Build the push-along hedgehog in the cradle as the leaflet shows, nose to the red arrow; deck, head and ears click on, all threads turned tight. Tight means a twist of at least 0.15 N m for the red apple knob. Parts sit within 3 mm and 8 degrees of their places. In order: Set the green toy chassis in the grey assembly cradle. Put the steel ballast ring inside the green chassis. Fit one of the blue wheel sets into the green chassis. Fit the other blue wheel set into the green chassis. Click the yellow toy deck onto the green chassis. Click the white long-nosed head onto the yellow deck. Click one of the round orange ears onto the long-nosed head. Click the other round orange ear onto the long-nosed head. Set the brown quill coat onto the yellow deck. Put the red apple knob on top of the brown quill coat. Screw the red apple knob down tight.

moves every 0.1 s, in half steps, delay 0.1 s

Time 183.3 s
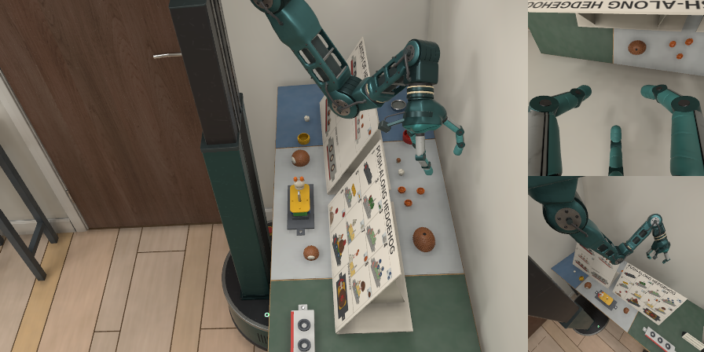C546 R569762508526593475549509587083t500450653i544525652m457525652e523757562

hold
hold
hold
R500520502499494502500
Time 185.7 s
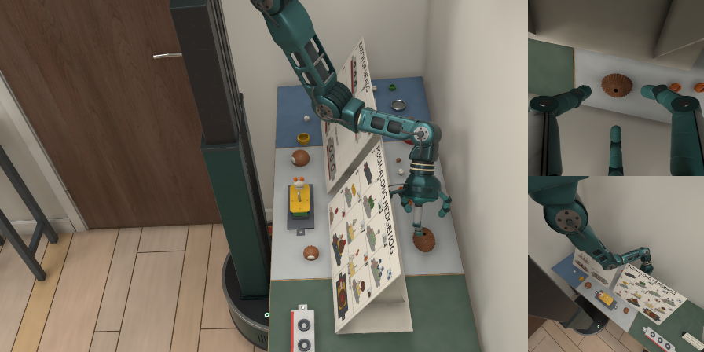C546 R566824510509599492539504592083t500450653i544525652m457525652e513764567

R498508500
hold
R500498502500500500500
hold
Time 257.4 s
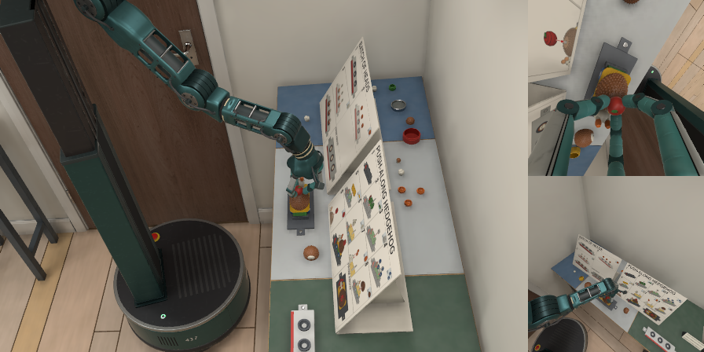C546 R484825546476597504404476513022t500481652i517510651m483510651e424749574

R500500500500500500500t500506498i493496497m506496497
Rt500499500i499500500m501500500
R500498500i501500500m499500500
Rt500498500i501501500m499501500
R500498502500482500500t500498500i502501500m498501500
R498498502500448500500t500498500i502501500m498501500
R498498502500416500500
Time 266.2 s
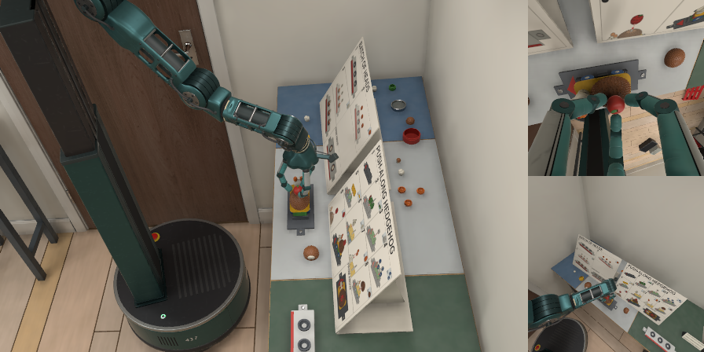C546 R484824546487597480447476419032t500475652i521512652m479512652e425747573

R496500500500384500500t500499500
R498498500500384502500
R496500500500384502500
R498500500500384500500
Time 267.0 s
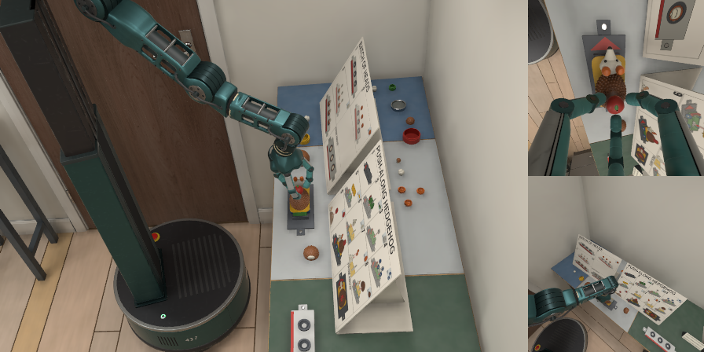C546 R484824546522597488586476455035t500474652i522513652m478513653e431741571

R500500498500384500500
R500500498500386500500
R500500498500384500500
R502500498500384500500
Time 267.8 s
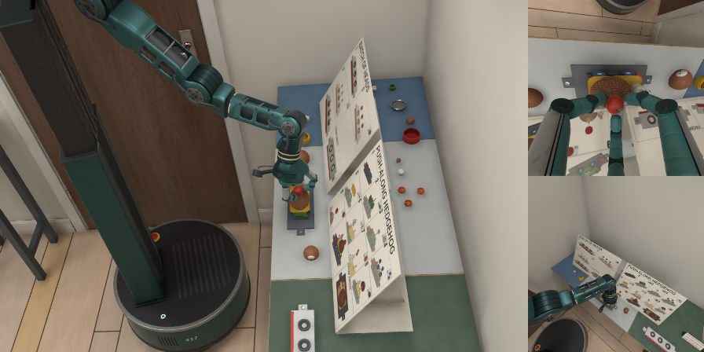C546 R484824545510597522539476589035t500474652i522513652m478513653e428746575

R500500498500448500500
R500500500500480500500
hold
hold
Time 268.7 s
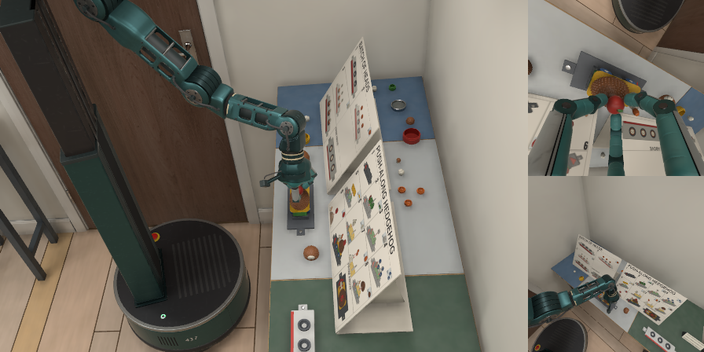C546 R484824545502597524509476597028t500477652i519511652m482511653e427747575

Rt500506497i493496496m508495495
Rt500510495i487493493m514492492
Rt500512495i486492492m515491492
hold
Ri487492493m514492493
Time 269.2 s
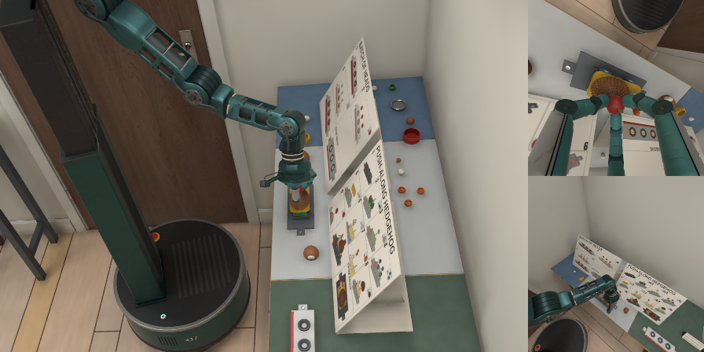C546 R484824545502597524509476597022t500479651i517510651m484509651e427747575

R500500500
hold
R498500500500506500500
R498502500500532500500
R496504500500562500500
R496504502500586500500
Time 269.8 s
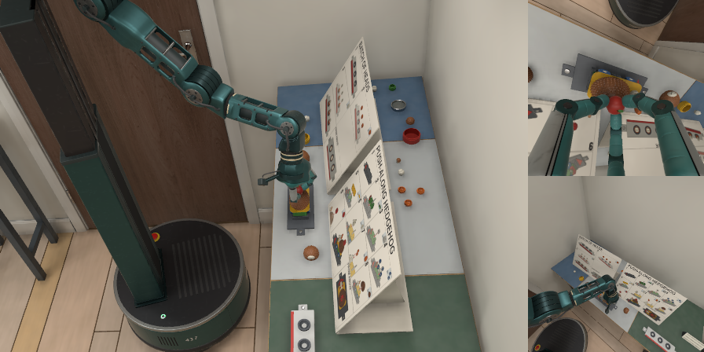C546 R484825545506597524523476594022t500480651i517510651m484509651e427747575

R496502502500600500500
R496502504500606502500
R498502504500608502500
R498502504500606502500
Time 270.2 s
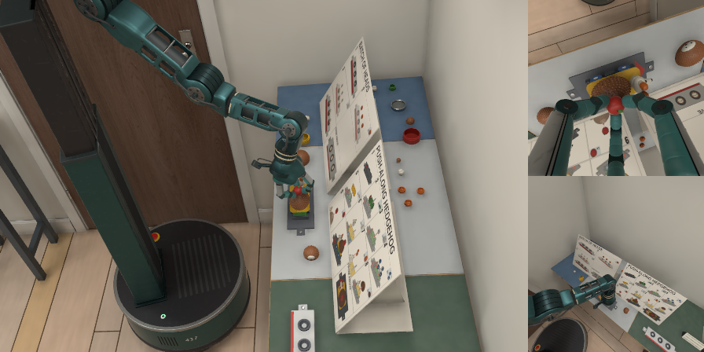C546 R484825545520597514579476557022t500480651i517510651m484509651e429744574

R498502504500606500500
R498502504502608500500
R500502504502608500500
R500502504502606500500
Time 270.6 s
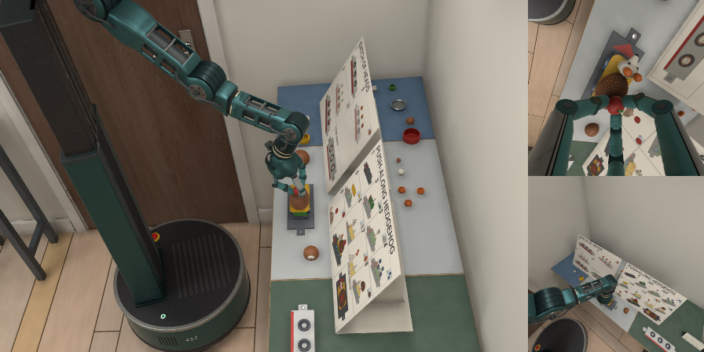C546 R484825546524597496596475487022t500480651i516510651m484509651e431741572

R502502504502606500500
R502502504502608500500
R504502504502608500500
R504502502500608500500t500511495i488492494m513491493
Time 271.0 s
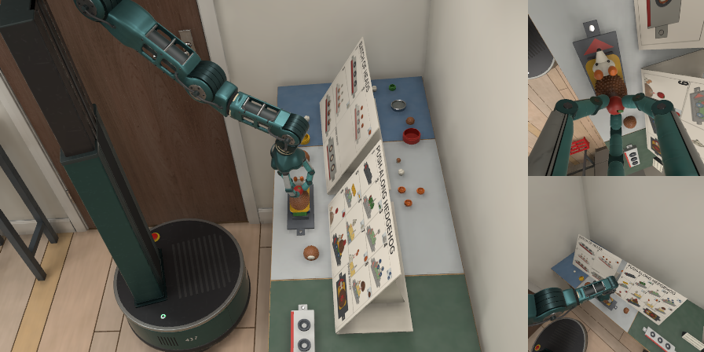C546 R484825546515597481561476424022t500480651i516509651m484509651e431741571

R504502502500608498500
R504502502500608498500
R504502500500608498500i489492495m514491492
R504502500502610498500
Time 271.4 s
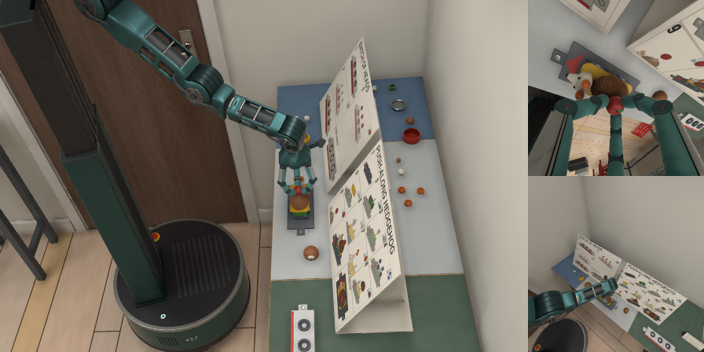C546 R484825546497597475493475403022t500479652i516509650m483510652e429743572

R504502498500610498500
R502502498500608498500i489493495m514490492
R504500500500608498500t500513494i490493494m514491492
R504498500500608498500i490493495m513491493
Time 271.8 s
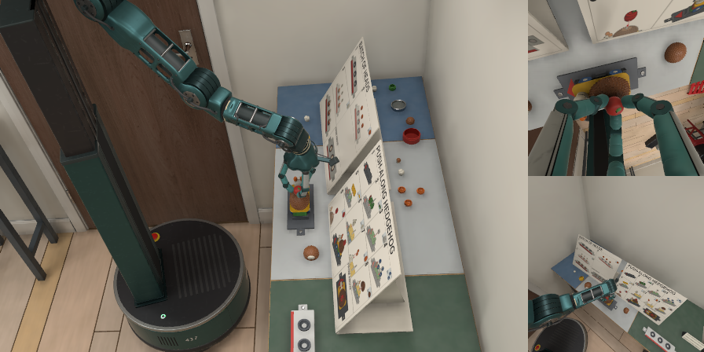C546 R484825546481597484428475436021t500479652i515509651m484509651e426746572

R504500498498606498500i489492494m513491493
R504500496498596498500i488491493m511492494
R502500496498582498500i488491494m511491494
R502500498500552500500i488491494m511491494
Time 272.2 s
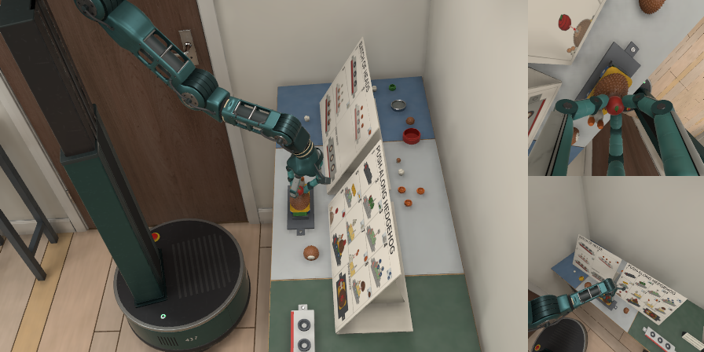C546 R484825546475597500403475498021t500479652i517510651m486508651e424749574

Ri488491493m510492494
R502498498i488490493m510492494
Ri487490493m510491494
Rt500509496i491492495m508493495
Rt500503499i497497499m503498499
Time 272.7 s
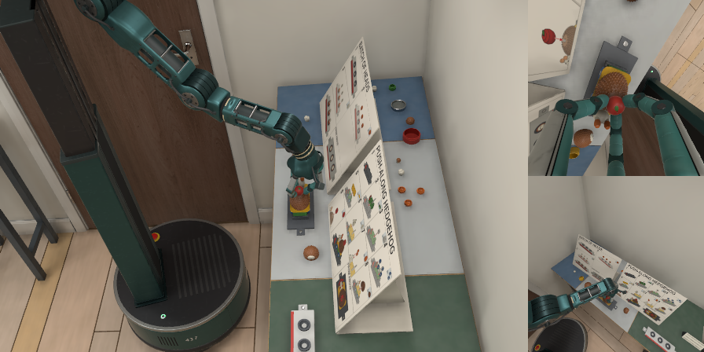C546 R484825546475597504404475513022t500479652i517510651m485508651e424749575

R500496498t500499500i501500500m499500500
Rt500499500
R500496500500496500500t500499500i502501500m499501500
R500498502500470500500t500498500i502501500m498501500
R500498504500438500500t500498499i502501500m498501499
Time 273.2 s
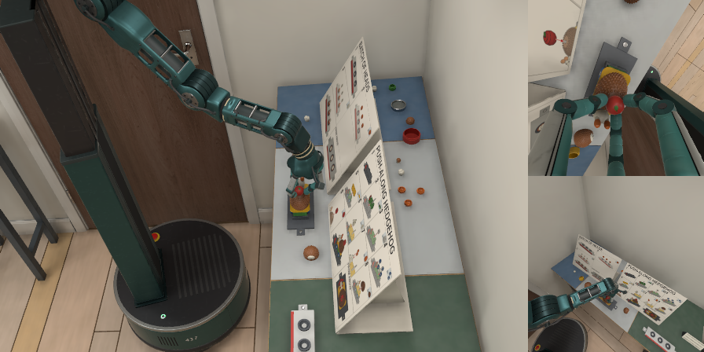C546 R484824546475597503404475512026t500477652i518511652m483510652e424749575

R498500504500412500500t500499499
R498500504500400500500
R498500502500404500500t500499500i502501500m497502500
R500500502502418500500m497502501
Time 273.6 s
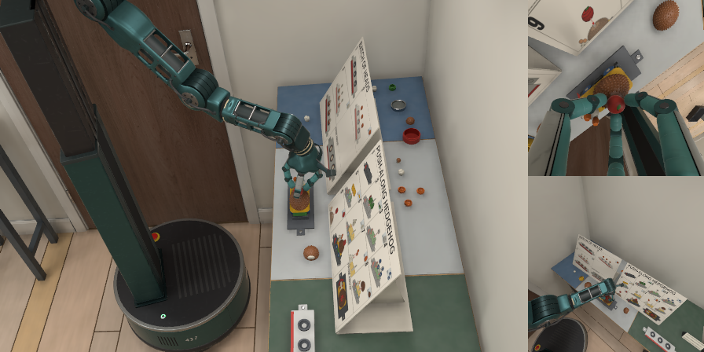C546 R484824546477597489412475459030t500475651i520512652m481511651e424749574

R500500500502450500500t500499501i502501501
Rt500499501m498501501
hold
hold
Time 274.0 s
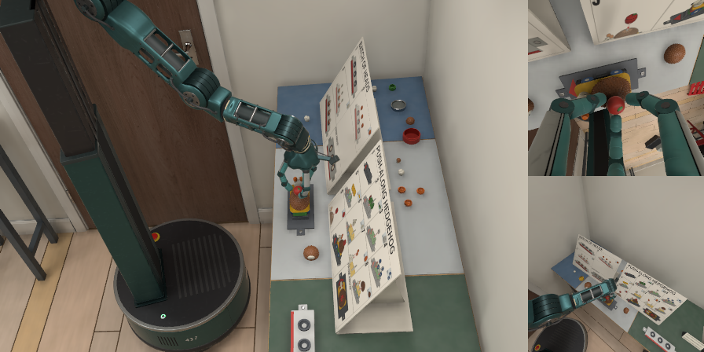C546 R484824546483597482434476429034t500474652i522513652m479512652e426747573

Rt500503500i497498500m501499501
Rt500505500i495497500m504498500
Rt500505500
Rt500505500i496498500m505497500
Rt500504499i495497498m505497498
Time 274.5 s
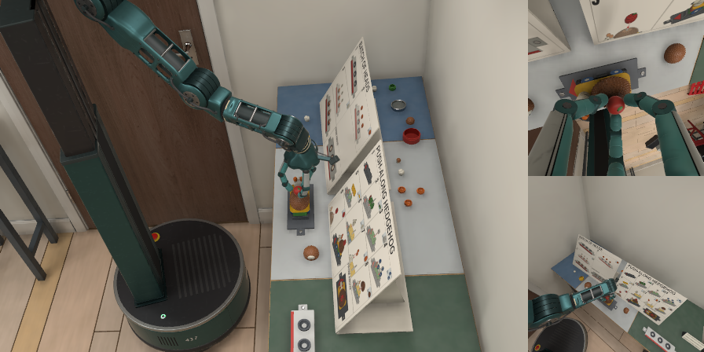C546 R484824546483597482434476429027t500478653i519511653m481511652e426747573

Rt500508496i489494494m511494495
Rt500513493i484491490m515491491
Ri484491491
Rm515491492
hold
Rt500512494i484491491
R500500502t500513494m516491491
hold
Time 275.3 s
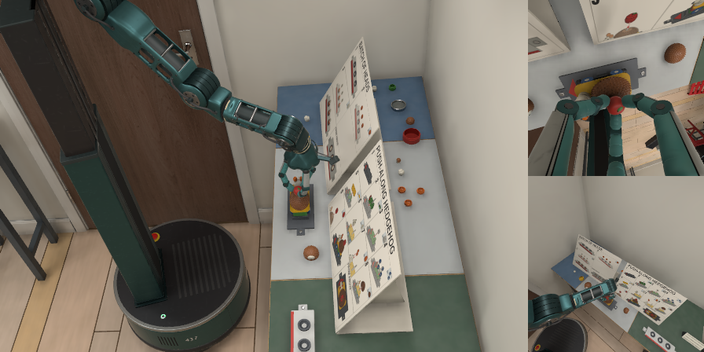C546 R484824546483597482434476429021t500481652i516509651m484510651e426747573

R500502500i483490491
R500504500500502500500
R500504500500518500500
R500504500500534500500
R500504498500548500500
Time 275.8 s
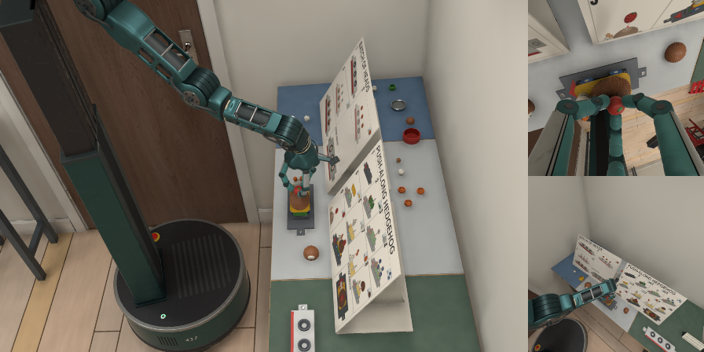C546 R484825546482597483431475432021t500481652i516509651m484509651e426747573

R500504498500558500500
R500504498500562500500
R500504498500562500500
R500504500500564500500
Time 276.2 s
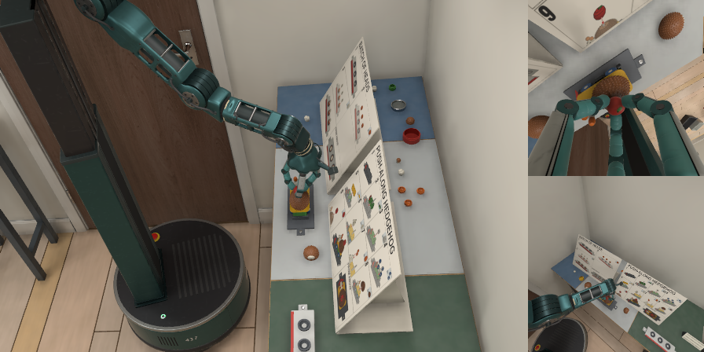C546 R484825546477597490411475461022t500480652i516509651m483510651e425748573

R500504502500564500500t500514493i487492493m518489490
R502502502498558498500
R502502502498548498500
R502502502500530498500
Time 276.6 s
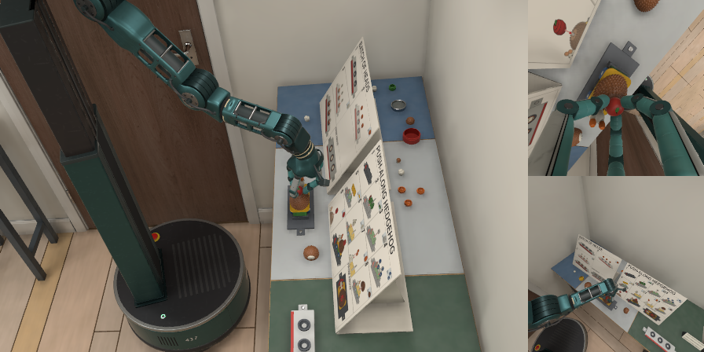C546 R484825545475597500403475500021t500480652i515509651m483510651e424749574

hold
hold
R502502502m517488490
Rt500511495i490494495m513491493
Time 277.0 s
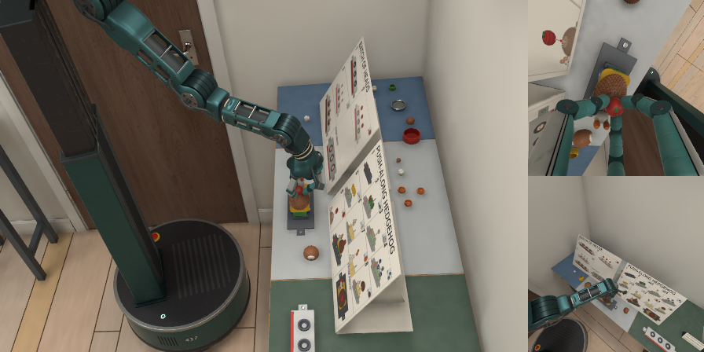C546 R484825545476597503404476512021t500480652i514508650m482510651e424749574

R502500502t500504499i497498499m505497498
Rt500499500i501500500m499500500
Rt500499500
Rt500498500i501501500m499501500
Rt500498500i501501500m498501500
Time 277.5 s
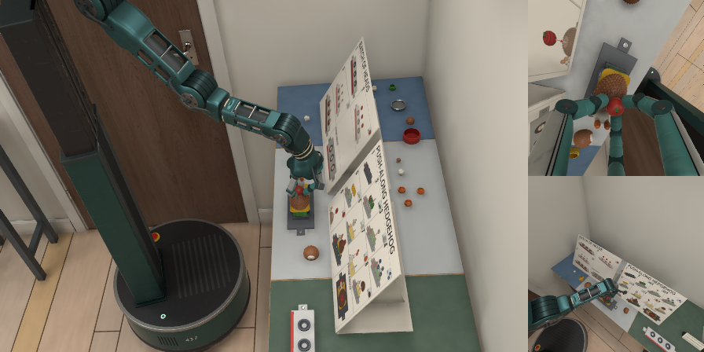C546 R484825545476597504404476513026t500478652i517510651m481511652e424749574

Rt500495500i505503500m495503500
Ri507504500
Rt500496500i507504501
Ri504502501
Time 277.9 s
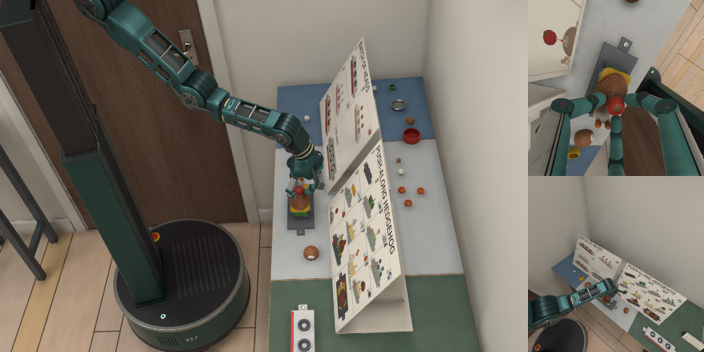C546 R484825546476597504404476513036t500473652i522513651m477514652e424749575

hold
hold
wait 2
R500480500t500494500i505503500m495503500
R500460500t500488500i510506500m490506500
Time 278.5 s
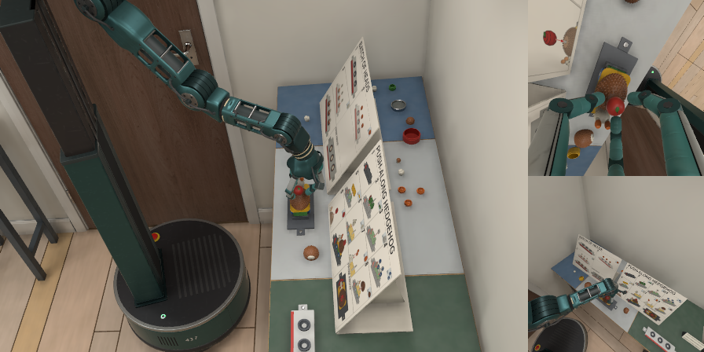C546 R484825546476597504404476513040t500472652i525514652m476514652e424749575

R498450502496498494500t500486500i512507500m488507500
R494454504494496484500
R488462506490492470500
R482470508487488460500
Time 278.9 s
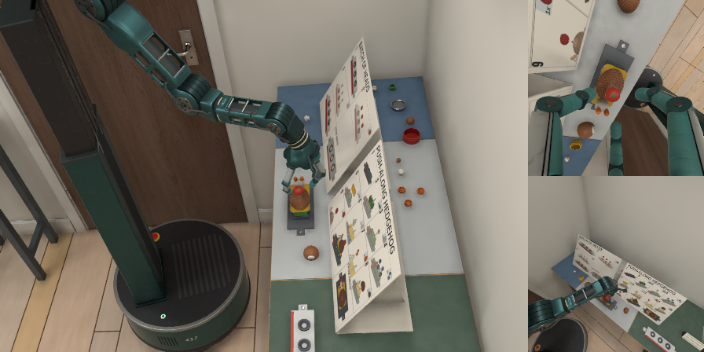C546 R484815546484599500402484512067t500457652i536521652m464521652e419754577

R476474512487482458500
R470474514487476462500
R464472517483468464500
R460474519480464466500
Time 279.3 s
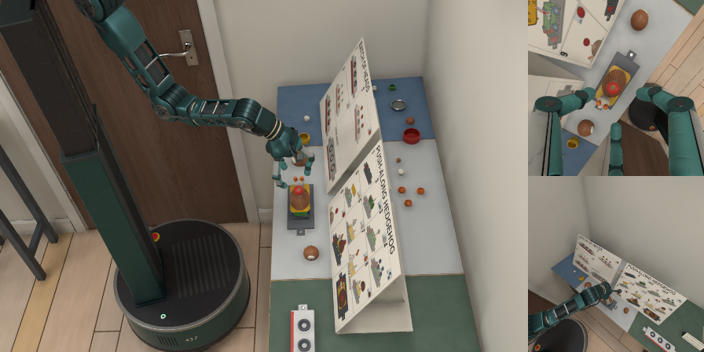C546 R480809548514599490401513498069t500457652i537521652m463521652e401766584

R462478519482466474500
R470484516486474482500
R484492508492484492500
R494498502496494498500
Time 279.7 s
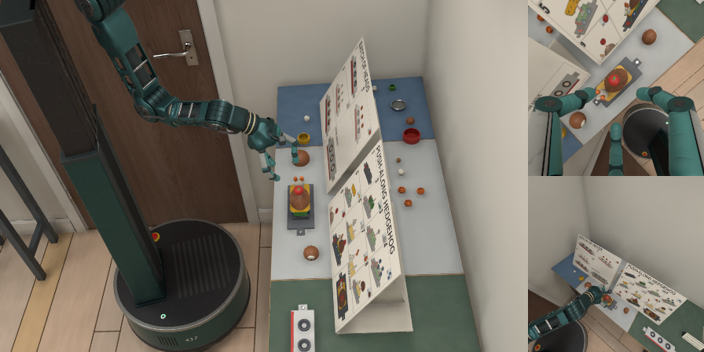C546 R473805551533593484408528474069t500457652i537521652m463521652e385771592

hold
hold
hold
hold
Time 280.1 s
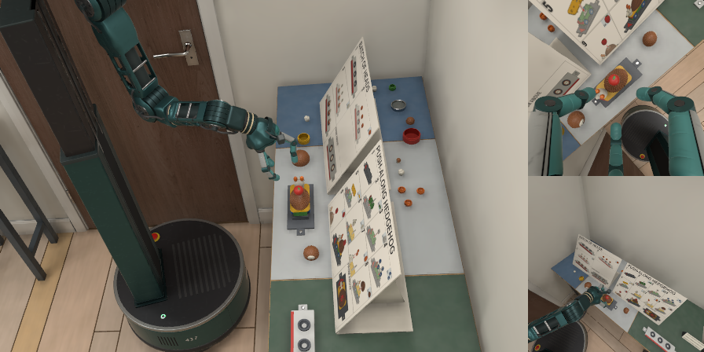C546 R473805551533593483408528473069t500457652i537521652m463521652e384771592

hold
hold
hold
hold
hold
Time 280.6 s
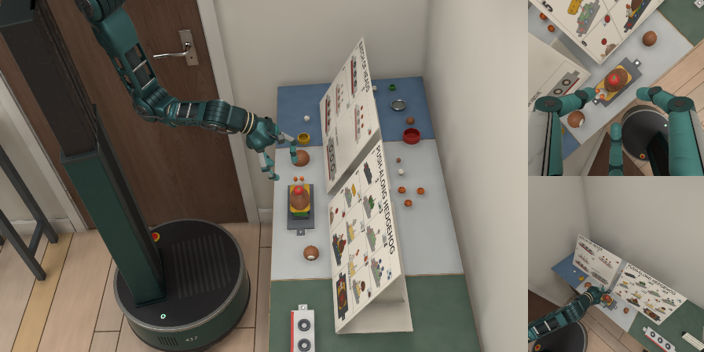C546 R473805551533593483408528473069t500457652i537521652m463521652e384771592

hold
hold
hold
hold
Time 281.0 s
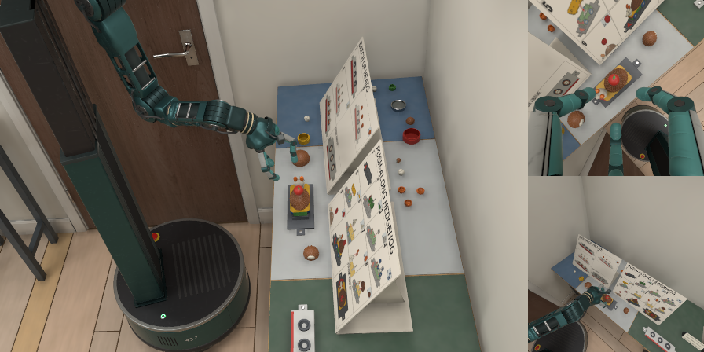C546 R473805551533593483408528473069t500457652i537521652m463521652e384771592

hold
hold
hold
